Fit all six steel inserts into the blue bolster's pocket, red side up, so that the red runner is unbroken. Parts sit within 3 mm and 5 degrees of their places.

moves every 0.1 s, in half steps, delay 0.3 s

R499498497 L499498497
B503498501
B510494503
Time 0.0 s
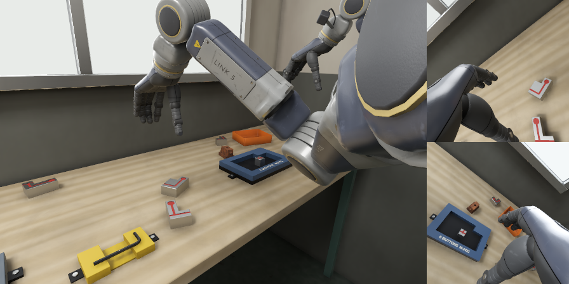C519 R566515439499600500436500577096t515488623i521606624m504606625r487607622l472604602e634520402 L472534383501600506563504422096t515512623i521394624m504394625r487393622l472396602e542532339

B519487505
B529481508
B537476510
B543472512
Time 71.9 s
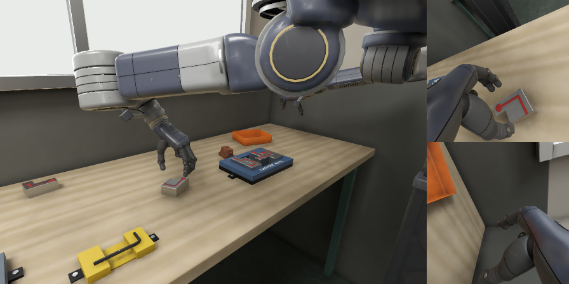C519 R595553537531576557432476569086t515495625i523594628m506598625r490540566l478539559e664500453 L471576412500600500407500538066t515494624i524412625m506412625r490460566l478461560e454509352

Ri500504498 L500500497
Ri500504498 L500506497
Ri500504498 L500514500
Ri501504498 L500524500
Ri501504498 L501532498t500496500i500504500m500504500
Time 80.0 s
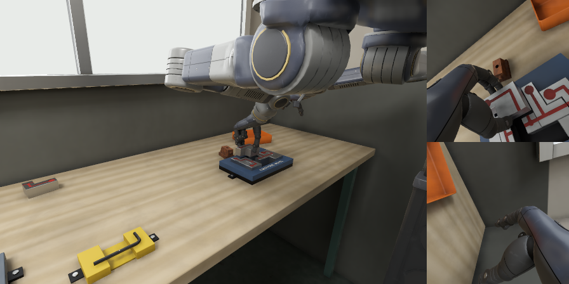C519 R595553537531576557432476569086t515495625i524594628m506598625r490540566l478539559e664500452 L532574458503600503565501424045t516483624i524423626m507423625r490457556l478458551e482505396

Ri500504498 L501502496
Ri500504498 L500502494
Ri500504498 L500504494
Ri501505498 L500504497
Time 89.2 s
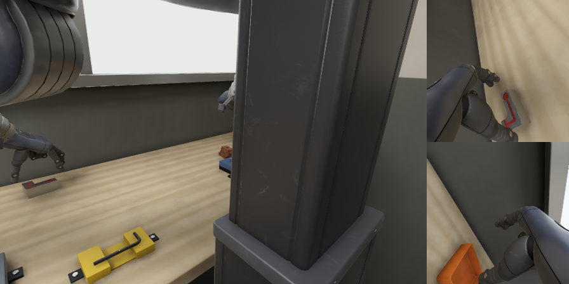C519 R518553509531576557431476569086t515495625i523594628m506598625r490540566l478539559e588500425 L377576402479596518435500424092t515507624i524399626m507400625r490460566l479461559e377508300

Ri501505498 L490524512486502485500
Ri501505498 L490532512483502480500t500494500i500504500m500505500
Ri500505498 L492532509481500479500
Ri500504498 L496528505484500481500t500495500m500505500
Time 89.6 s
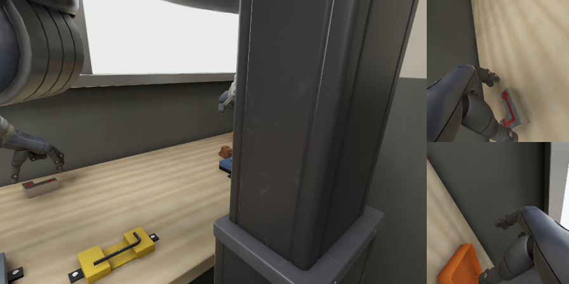C519 R518553509531576557431476569086t515495625i523594628m506598625r490540566l478539559e588500425 L376578403482597515435500424092t515507624i524399626m507400625r490460566l479461559e377510303

Ri500504498 L497520500491500489500t500495500i500503499m500505500
Ri500504498 L500510497495500493500t500495500m500505500
Ri500504498 Lt500495500i500504500m500505500
Ri501504498 L501500498t500498500i500506500m499500500
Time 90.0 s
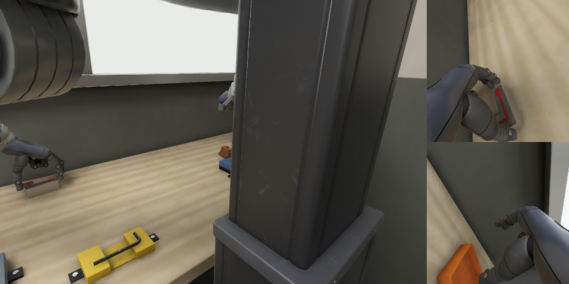C519 R518553510531576557431476569086t515495625i523594628m506598625r490540566l478539559e588500425 L374585405498600502434500424082t515501624i524403626m507405625r490460566l479461559e379515315

Ri501504498 Lt499500500m500499500
Ri501504498 Lt500496500i500501500m500502500
Ri500504498 Lt501477500i500508501m500511500r500499498l500500498
Ri500505498 Lt502461495i499517500m500518497r500500497l501500497
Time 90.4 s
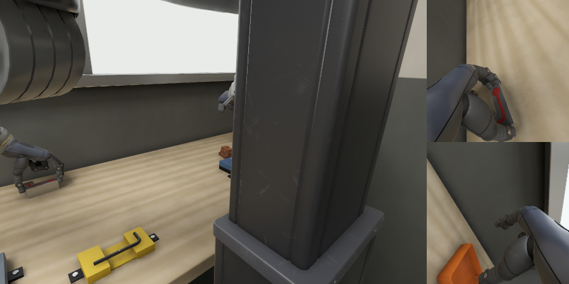C519 R518553509531576557431476569086t515495625i523594628m506598625r490540566l478539559e588500425 L374586405501600500434501425075t515498624i524408625m506408625r490460566l479461559e379516317

Ri500505498 Lt503454491i499522499m500522496
Ri500505498 Lt503455491r500500497l501499497
Ri500504498 Lt503455491i498523499m499523496r500500497
Ri501504498 Ll500500498
Ri501504498 L501500498t503455490r500500497l500500498
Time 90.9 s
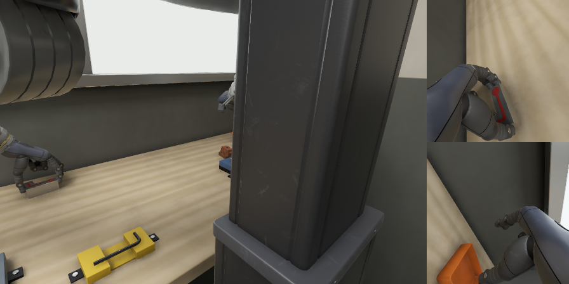C519 R518553509531576557431476569086t515495625i523594628m506598625r490540566l478539559e588500425 L374586405500600500434500424071t515495625i524409625m507409625r490460563l479461557e379516317

Ri501504498 L501500498
Ri500504498 Lr500499497l500499498
Ri500504498
Ri500504498
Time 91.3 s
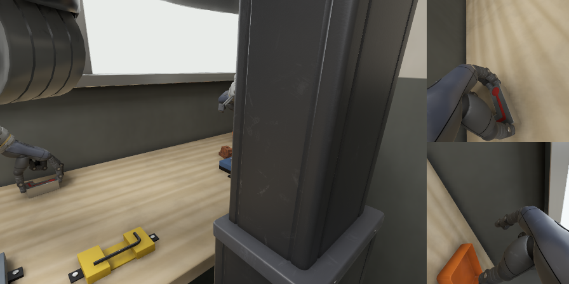C519 R518553510531576557431476569086t515495625i524594628m506598625r490540566l478539559e588500425 L374586405500600500434500424071t515495625i523409625m506409625r491460560l479460554e379516318

Ri500504498 Lr499499499l500499499
Ri500505498 L502496494e497490500
Ri501505498 L505488491e495486496
Ri501505498 L513472482r500499499l500499499
Ri501504498 L522456474
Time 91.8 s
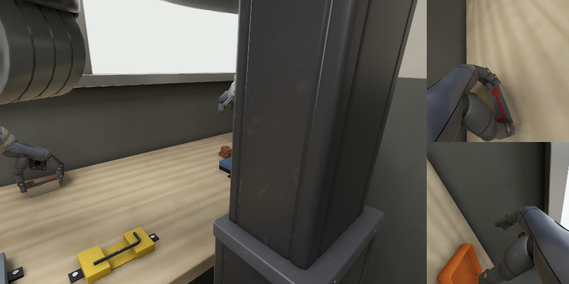C519 R519553510531576557431476569086t515495625i523594628m506598625r490540566l478539559e588500425 L374586405500600500434500425071t515495624i523409625m506409625r490459557l479459552e379516318

Ri500504498 L533442462
Ri500504498 L542438454
Ri500504498 L543440450e496460444
Ri500504498 L543446450e499462449
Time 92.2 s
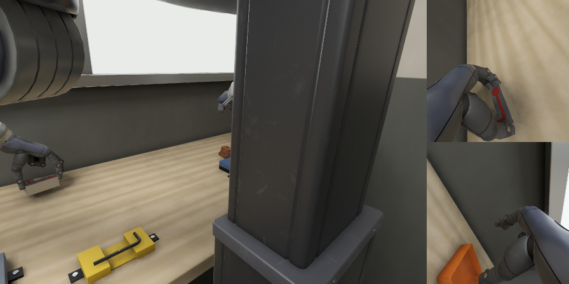C519 R518553510531576557431476569086t515495625i524594628m506598625r490540566l478539559e588500425 L378581401500600500434500424071t515495625i523409625m506409625r490458556l478458551e378512312

Ri500504498 L534456461e501472462
Ri501504498 L524468473e502480473
Ri501504498 L512482486e501486490
Ri501505498
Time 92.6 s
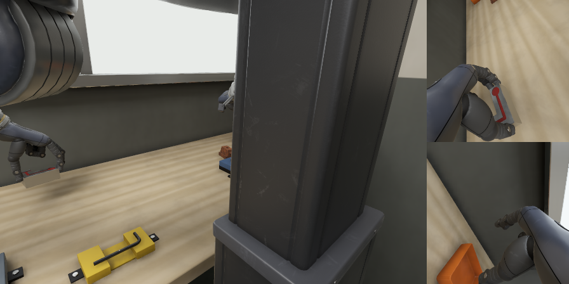C519 R518553509531576557431476569086t515495625i523594628m506598625r490540566l478539559e588500425 L387569390500600500434500424071t516495625i523409625m506409625r490458556l478458551e377504299

Ri500505498
Ri500505498 L501496498
Ri500504498
Ri500504498 Lt501455491m500523496r500499500 B498497500
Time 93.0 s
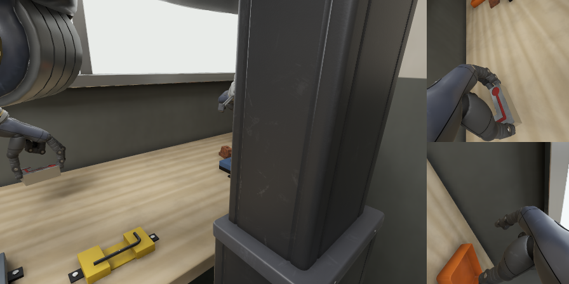C519 R518553510531576557431476569086t515495625i524594628m506598625r490540566l478539559e588500425 L389566388501600500434501424071t516495625i523409625m506409625r490458556l478458551e377501295

Ri500504498 B493489500
Ri500504498 L504494498499500502500 B487480500
Ri501504498 B481472500
Ri501504498 L513490500500500503500 B476464500
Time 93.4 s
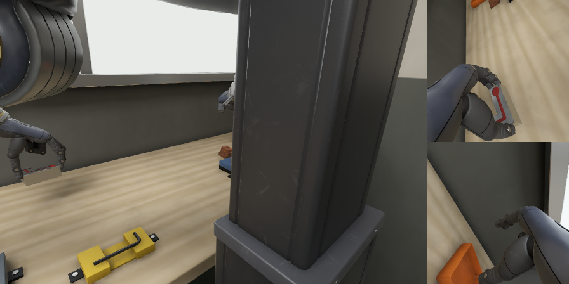C519 R519553510531576557431477569086t515495625i523594628m506598625r490540566l478539559e589500425 L390567388501600500434501424071t515495625i523409625m506409625r490457556l478458551e378501295

Ri501504498 B472457500
Ri500504498 B469452500
Ri500504498 B466449500
Ri500505498 B464446501
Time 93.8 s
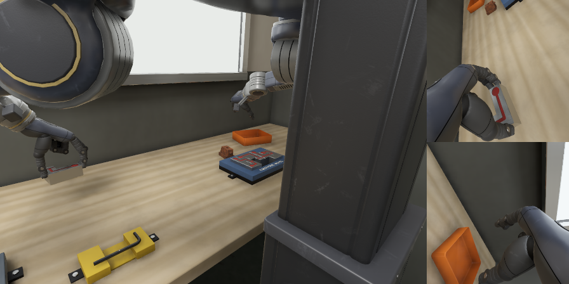C519 R539552512531576557431476569086t515495625i524594628m506598625r490540566l478539559e609500427 L409566390500600500435500424071t514495625i523409625m506409625r490457556l478458551e398501298

Ri500505498 B464445501
Ri501505498 B464445500
Ri501504498 L500496500 B465447500
Ri501504498 B467451500
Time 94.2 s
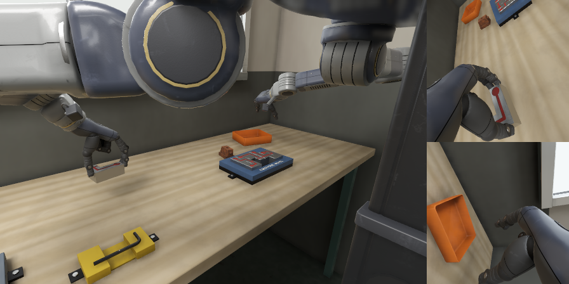C519 R563553515531576557431476569086t515495625i523594628m506598625r490540566l478539559e629500430 L434567394500600500435500424071t514495625i523409625m506409625r490457556l478458551e419501300

Ri500504498 B470456500
Ri500504498 B474461500
Ri500504498 Lt504455491 B479467500
Ri500504498 B484476500
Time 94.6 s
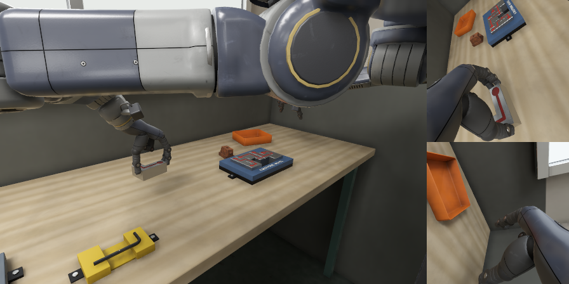C519 R590553519530576557431476569086t515495625i524594628m506598625r490540566l478539559e657500434 L461566398500600500435500424071t514495625i523409625m506409625r490457556l478458551e446501304

Ri500504498 B490484500
Ri500505498 B495493500
Ri501505498
Ri501505498
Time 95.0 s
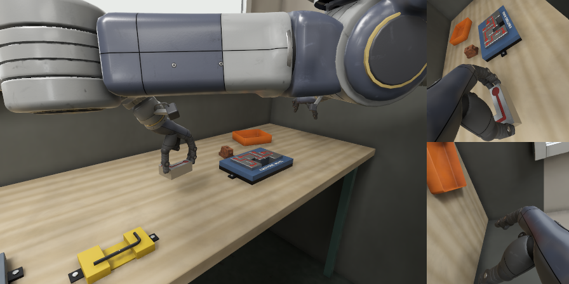C519 R606553521530577557431476569086t515495625i523594628m506598625r490540566l478539559e674500437 L477566400500600500435500424071t515495625i523409625m506409625r490457556l478458551e464501306

Ri501504498
Ri500504498
Ri500504498
Ri500504498
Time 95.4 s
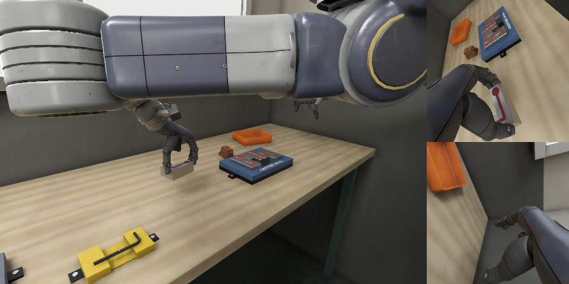C519 R606553521531576557431477569086t515495625i523594628m506598625r490540566l478539559e676500437 L477567399500600500435500424071t515495625i523409625m506409625r490457556l478458551e466501307

Ri500504498
Ri501504498 L500496497
Ri501504498
Ri501504498
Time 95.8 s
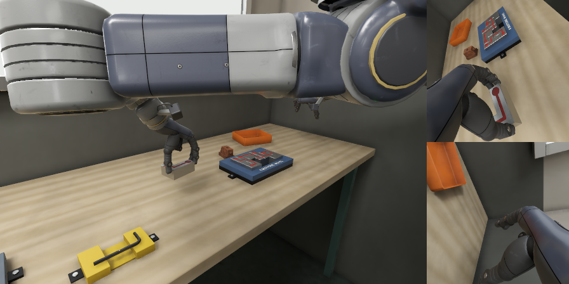C519 R607553521531576557431476569086t515495625i523594628m506598625r490540566l478539559e677500437 L478566399500600500435500424071t515495625i523409625m506409625r490457556l478458551e466501306

Ri500504498 L512494505
Ri500505498 L525492514
Ri500505498 L546490529
Ri500505498 L565488544e494486550
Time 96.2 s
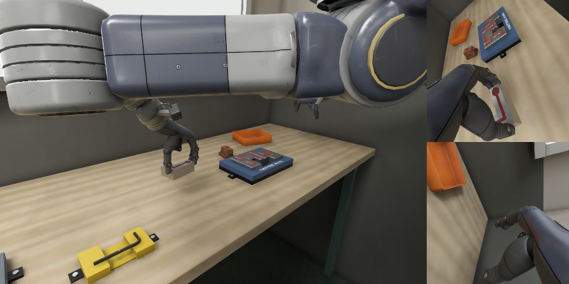C519 R607553521531576557431476569086t515495625i524594628m506598625r490540566l478539559e677500437 L478567399500600500435500424071t515495625i523409625m506409625r490457556l478458551e466501306

Ri500504498 L577488551500502500500e494480561
Ri500504498 L583488554e499484568
Ri501504498 L582490555502502501500t502455491e501486572
Ri501504498 L582492555e505484576
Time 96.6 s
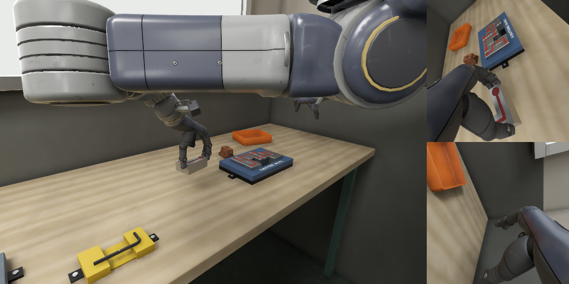C519 R606553521531576557431476569086t515495625i523594628m506598625r490540566l478539559e677500437 L489566407500600500434500424071t515495625i523409625m506409625r490457556l478458551e465500312

Ri501504498 L582494555e510488580
Ri500504498 L583494554500502500500e516488583
Ri500504498 L583496554e522488585
Ri500504498 L580498554e529492586
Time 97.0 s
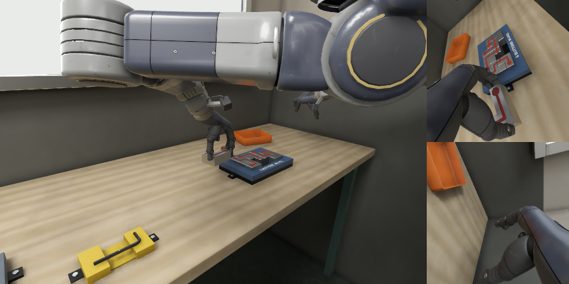C519 R607553521531576557431476569086t515495625i524594628m506598625r490540566l478539559e677500437 L507565420500600500433500425071t515495625i523409625m506409625r490457556l478458551e465496328

Ri500505498 L580502554502502501500e533496581
Ri500505498 L579508552e540500582
Ri501505498 L579512552503502500500e544502578
Ri501504498 L574516549e546512572
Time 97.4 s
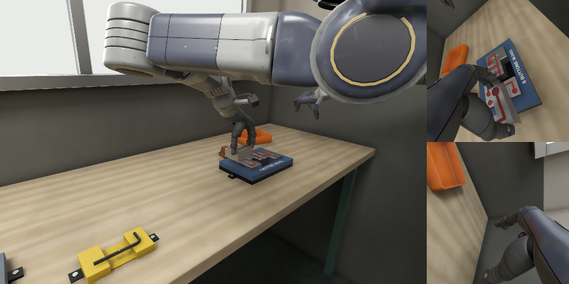C519 R607553521531576557431476569086t515495625i523594628m506598625r490540566l478539559e677500437 L525566433500600499433499426071t515495625i523409625m506409625r490457556l478458551e470494347

Ri501504498 L562516541502508501500e543522561
Ri500504498 L548516531502512501500e537526546
Ri500504498 L528514516501512498500e523528525
Ri500504498 L515508505501510498500e514524515
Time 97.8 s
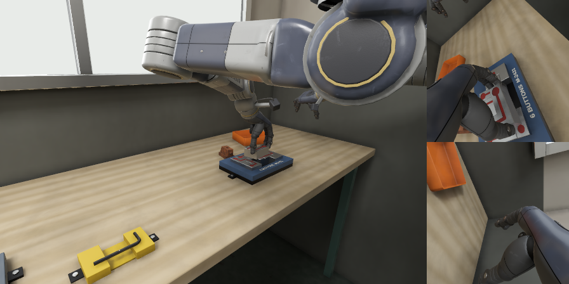C519 R607553521531576557431476569086t515495625i524594628m506598625r490540566l478539559e677500437 L542570445500600500431500428071t515495625i523409625m506409625r490457556l478458551e480495364

Ri500504498 L503500500502506501500e505512504
Ri500504498 Le503502503
Ri501504498 L500494497
Ri501505498
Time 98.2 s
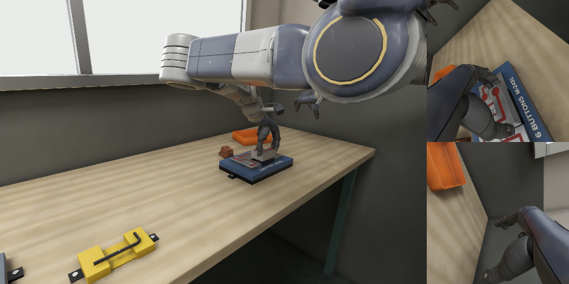C519 R607553521531576557431476569086t515495625i523594628m506598625r490540566l478539559e677500437 L548573449500600500425500434071t515495625i523409625m506409625r490457556l478458551e485501370

Ri501505498
Ri500505498
Ri500504498
Ri500504498 L500492494
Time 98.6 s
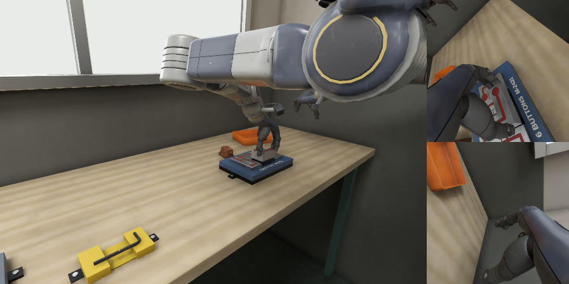C519 R607553521531576557431476569086t515495625i524594628m506598625r490540566l478539559e677500437 L548573449500600500425500434071t515495625i523409625m506409625r490457556l478458551e485501371

Ri500504498
Ri500504498
Ri501504498
Ri501504498
Ri501504498 L498496499
Ri500504498 L500498500502502501500
Ri500505498 L503500500
Ri500505498 L503500500
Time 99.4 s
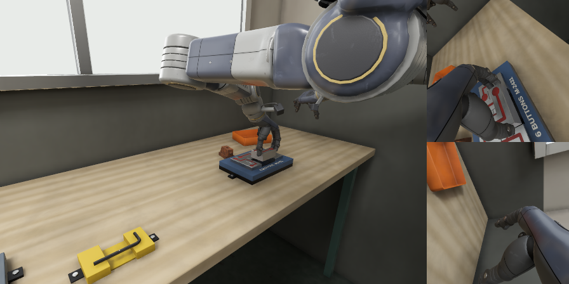C519 R607553521531576557431476569086t515495625i524594628m506598625r490540566l478539559e677500437 L548573448500600500425500434071t515495625i523409625m506409625r490457556l478458551e485501370

Ri500505498 L501502498
Ri500504498 L501506496
Ri501504498 L500506497e503508503
Ri501504498 L498504499e502502501
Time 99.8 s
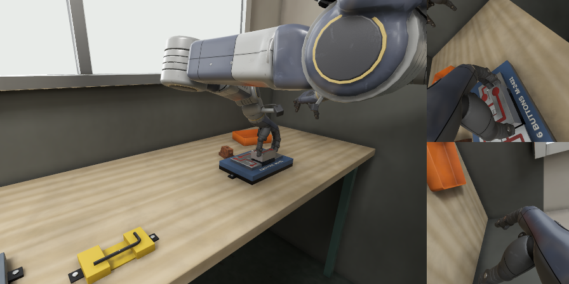C519 R607553521531576557431476569086t515495625i523594628m506598625r490540566l478539559e677500437 L548574449499600501424500435071t515495625i523409625m506409625r490457556l478458551e486502371

Ri501504498 L498502499e502500501
Ri500504498 L498502499e503506503
Ri500504498 L500502497e503506503
Ri500504498 L500504497e503504503
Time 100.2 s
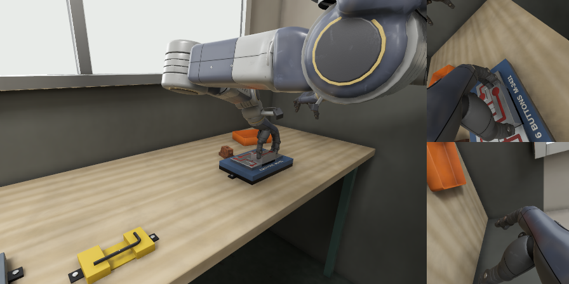C519 R607553521531576557431476569086t515495625i523594628m506598625r490540566l478539559e677500437 L548576449499600501424500435071t515495625i523409625m506409625r490457556l478458551e486503371

Ri500504498 L500506497e503504503
Ri500505498 L500504497e503504503
Ri501505498 L500500497e503506503
Ri501505498 Le502502501
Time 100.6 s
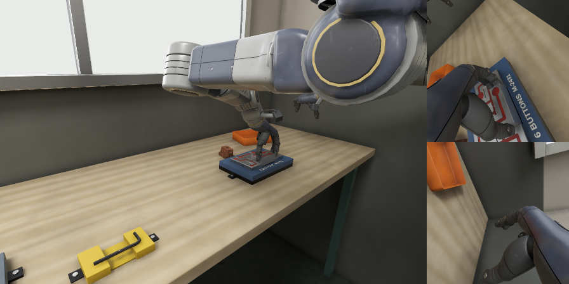C519 R607553521531576557431476569086t515495625i523594628m506598625r490540566l478539559e677500437 L548578449499600501424500435071t515495625i523409625m506409625r490457556l478458551e486504371

Ri501504498
Ri500504498
Ri500504498
Ri500504498 L500498497501502498500t501472497i500514500m500514498
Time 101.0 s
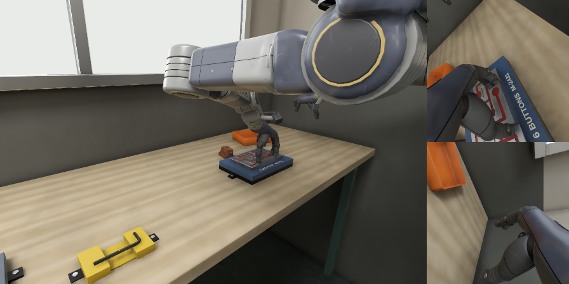C519 R607553521531576557431476569086t515495625i523594628m506598625r490540566l478539559e677500437 L548580449499600501424500435071t515495625i523409625m506409625r490457556l478458551e486505371

Ri500504498 Lt500495500i500502500m500503500
Ri500504498 Lt500501500i500499500m500499500
Ri501504498 L501498496t500502500i500497500m500497500
Ri501504498 Lt500503500i500496500m500496500
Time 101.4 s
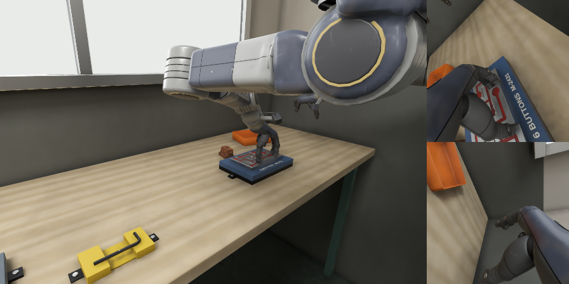C519 R607553521531576557431476569086t515495625i523594628m506598625r490540566l478539559e677500437 L548580449500600501424501435072t516496625i524409625m506409625r490457556l478458551e486506371

Ri501505498 Lt500512499i500492500m500489500r500502503l501502502
Ri500505498 Lt500509499i500493500m500493500r500503504l500501503
Ri500505498 Lt500505500i500497500m500498500r500502506l501502506
Ri500504498 Li500501500l500501503
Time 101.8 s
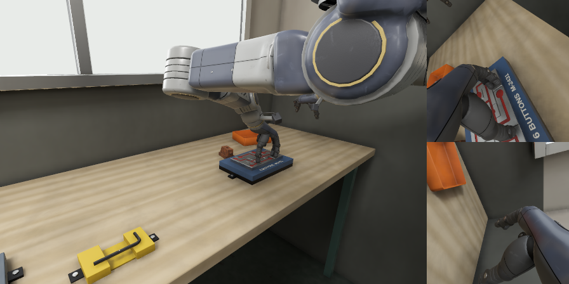C519 R607553521531576557431476569086t515495625i524594628m506598625r490540566l478539559e677500437 L548580449500600501424501435082t515501624i524404625m506404626r490457557l478458551e486506371

Ri500504498 Li500502500l501502503
Ri500504498 Lt500499500r500500502l500501503
Ri501504498 Lr500500502
Ri501504498 L500494497r500500502
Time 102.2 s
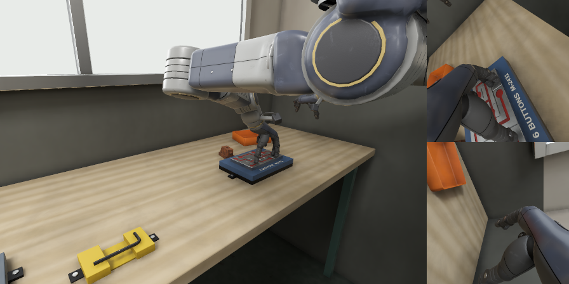C519 R607553521531576557431476569086t515495625i523594628m506598625r490540566l478539559e677500437 L548580449500600501424501435090t515506624i524401625m506401626r490459562l479460556e486506371

Ri501504498 L500486497r500500502l500500501
Ri500504498 L494474495502500501500e496476499
Ri500504498 L483462486506502505500e483466486
Ri500505498 L468456475513504509500e469462468
Ri500505498 L453458462519508511500e455466448
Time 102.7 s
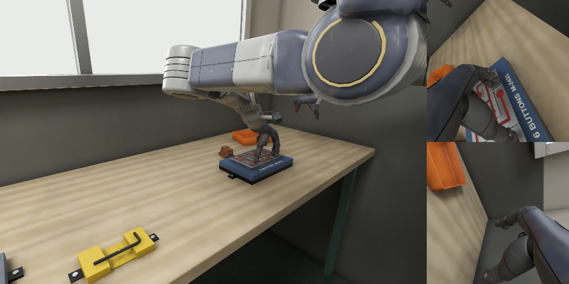C519 R607553521531576557431476569086t515495625i524594628m506598625r490540566l478539559e677500437 L548578449500600501424501435089t515505624i524402625m506401626r490460565l478461559e486505371

Ri500505498 L440462453525510514500e453468435
Ri501504498 L435466449527512515500e452468421
Ri501504498 L434468448527512515500e456476414
Ri501504498 L434468451528510514500e459490406
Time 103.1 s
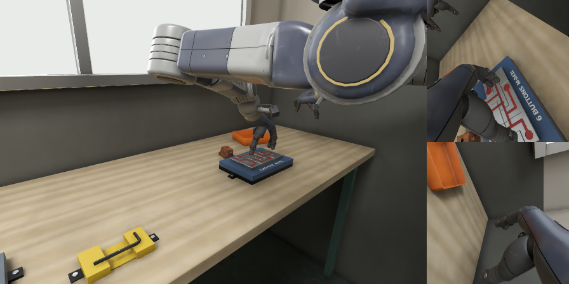C519 R607553521531576557431476569086t515495625i523594628m506598625r490540566l478539559e677500437 L541570445494599511422502438089t515505624i524402625m506401626r490460566l478461559e480497364

Ri500504498 L433466452529510512500e465500400
Ri500504498 L433470450528512514500e471512396
Ri500504498 L435470449528512514500e480524392
Ri500504498 L438470452528510511500e488540389
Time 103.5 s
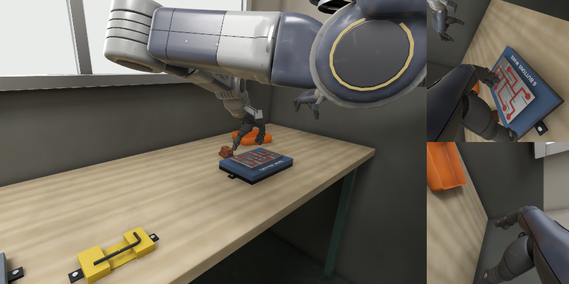C519 R607553521531576557431476569086t515495625i524594628m506598625r490540566l478539559e677500437 L524561434484592535416506447089t515505624i524402625m506401626r490460566l478461559e468491339

Ri500504498 L445474460525508508500
Ri501505498 L460482470518506507500
Ri501505498 L476488482509504505500
Ri501505498 L491496492503502503500
